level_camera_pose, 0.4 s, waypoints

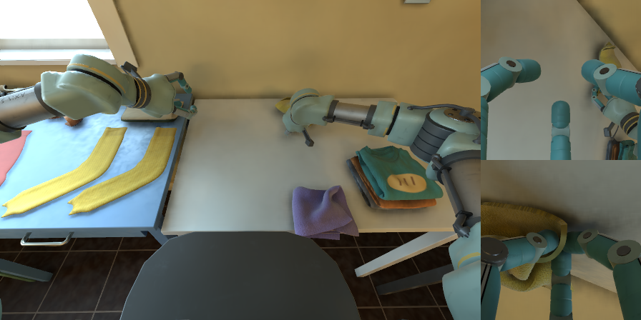R 201 474 590, 11 77 63, -99 2 15, 3, tips 0 -11 145, 7 5 144, -7 5 144. L -151 293 471, 35 57 74, 24 -82 52, 40, tips 0 28 146, 24 -14 146, -24 -14 147. Base. Head 0 49. Camera 1294, 0 75 66, 100 0 0
R550619397511577563401502515003t500500500i500500500m500500500 L462573368535557574524418552040t500500500i500500500m500500500 B500500500 E500500

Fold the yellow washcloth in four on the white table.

R550611396510576565401513501000t500510495i488492493m511493493 B500499500 E500499
